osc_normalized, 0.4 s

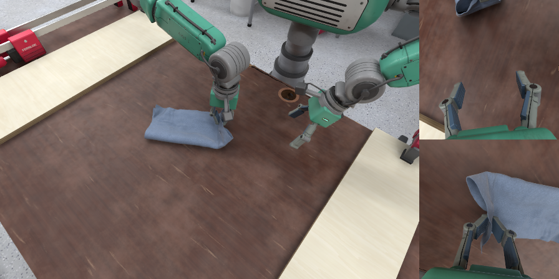R 485 -84 799, 1 -3 -100, 35 -94 3, 4. L 433 118 831, 15 -40 -91, -93 -36 0, 93. Base. Camera 921 113 1386, -50 -27 -82, -50 87 2

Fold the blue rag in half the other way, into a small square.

[0.030, -0.079, 0.142, 0.155, 0.033, -0.013, 0.89, 0.000, 0.000, 0.000, 0.000, 0.000, 0.000, -0.60, 0.000, 0.000, 0.000]
